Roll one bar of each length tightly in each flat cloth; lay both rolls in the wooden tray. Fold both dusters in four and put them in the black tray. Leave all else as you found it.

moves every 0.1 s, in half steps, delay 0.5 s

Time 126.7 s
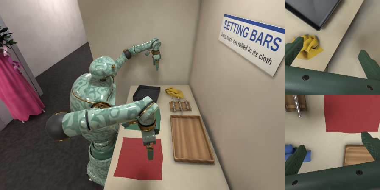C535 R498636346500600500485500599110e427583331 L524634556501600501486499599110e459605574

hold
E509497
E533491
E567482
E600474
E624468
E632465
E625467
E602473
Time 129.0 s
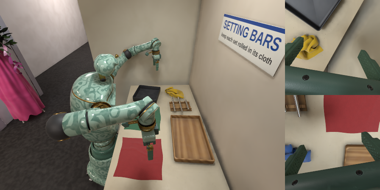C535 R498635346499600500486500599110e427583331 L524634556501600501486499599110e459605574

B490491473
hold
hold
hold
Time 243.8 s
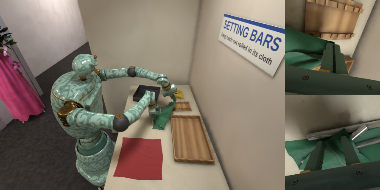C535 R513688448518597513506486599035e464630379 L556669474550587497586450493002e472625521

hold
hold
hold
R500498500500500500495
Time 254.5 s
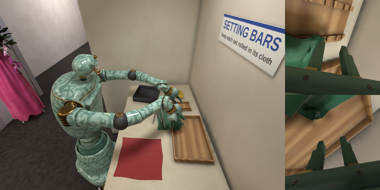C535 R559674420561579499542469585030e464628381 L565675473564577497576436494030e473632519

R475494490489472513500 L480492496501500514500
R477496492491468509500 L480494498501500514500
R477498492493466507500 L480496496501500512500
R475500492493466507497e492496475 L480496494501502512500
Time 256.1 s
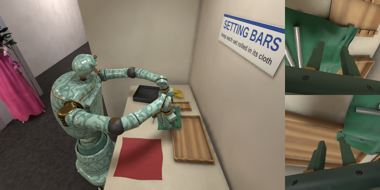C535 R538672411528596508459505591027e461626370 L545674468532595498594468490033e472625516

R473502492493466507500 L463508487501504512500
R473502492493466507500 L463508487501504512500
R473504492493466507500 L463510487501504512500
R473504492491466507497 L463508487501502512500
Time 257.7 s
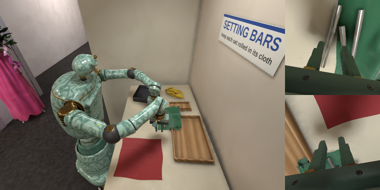C535 R516675403501600501401501511024e456629361 L515682456501600500598499480033e472626515

L498524498500500500494
L498528498
L498526496
R498498500 L498520498
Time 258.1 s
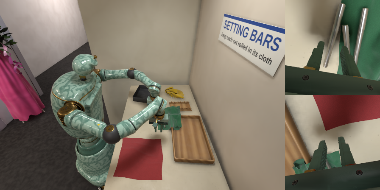C535 R516675403500600500400500508024e457629361 L514683456500600501598500479033e472626515

L498514498
L498510500
L498510500
L500510500
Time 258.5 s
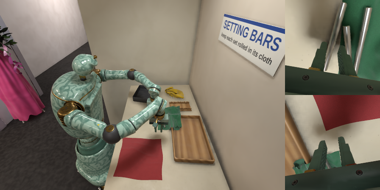C535 R516675403500600500400500508024e457629361 L514687455500600501598500479023e472629514

L500510500
L498506500
hold
hold
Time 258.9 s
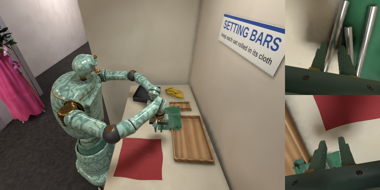C535 R516675403500600500400500508024e457629361 L514691455500600501598500479023e472631514

hold
L500498500500500500494
hold
L498498500500500500494
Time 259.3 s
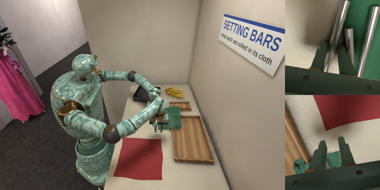C535 R516675403500600500400500508024e457629361 L514693455500600501598500479023e472633513

L498498500500500500494
L498500502500500500495
hold
L500498500500500500495
hold
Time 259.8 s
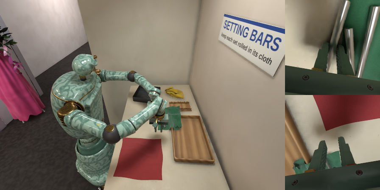C535 R516675403500600500400500508024e457629361 L514693455500600501598500479017e472633513

hold
L498496500
L498484502
L498472502
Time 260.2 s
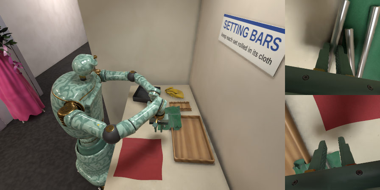C535 R516675403500600500400500508024e457629361 L514693455500600501598500479014e472633514

L504466498498496496500
L514466497499492490500
L529472495497484484500
L539478491496476478500
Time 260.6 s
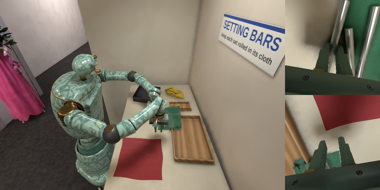C535 R516675403500600500400500508024e457629361 L514692455500600501598501479014e472632513

L545484490494474473500
L545486488496476476500
L547494488497484484500
L551502487499492490500
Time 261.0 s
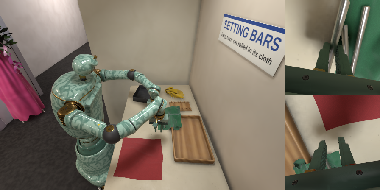C535 R516675403500600500400500508024e457629361 L516686455504600500598496483014e472629514

L553510489
L547514490
L531516493
L512516497
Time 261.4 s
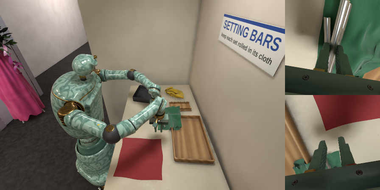C535 R516675403500600500400500508024e457629361 L527683452522598499598478502014e472629511

L502516500
L498514500
L498508500
L498502500
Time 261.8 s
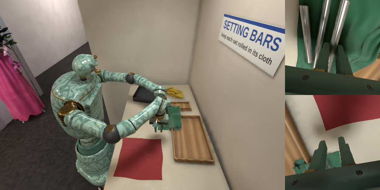C535 R516675403500600500400500508024e457629361 L536686450523597499597477503014e470631501

hold
hold
hold
L498498500
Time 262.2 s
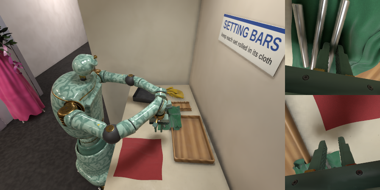C535 R516675403500600500400500508024e457629361 L537689450524597499597476503014e470633498

L498500500
L498502500
L498502500
L498502500
L498502500
L500502500
L500502500
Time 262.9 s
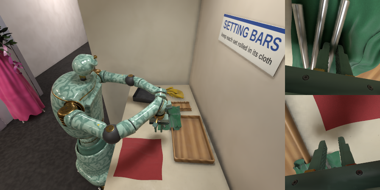C535 R516675403500600500400500508024e457629361 L537690450524597499597476503014e470633498

L498502500
L498502502
L498498500
hold
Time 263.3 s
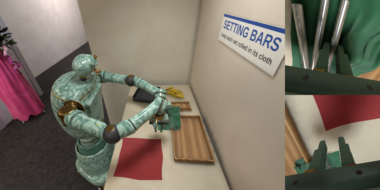C535 R516675403500600500400500508024e457629361 L537691450524597499597476503014e470634498

L500498500
hold
hold
hold
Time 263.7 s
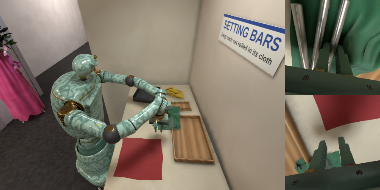C535 R516675403500600500400500508024e457629361 L537692450524597499597476503014e469634498

hold
hold
L498498502498500498510
L498498502498500498504
L498500500
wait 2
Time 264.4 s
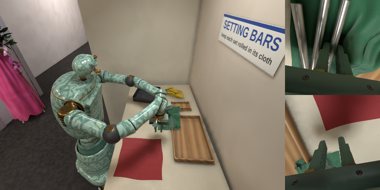C535 R516675403500600500400500508024e457629361 L537692450524597499597476503014e469634497

hold
hold
hold
R502502518 L496488500
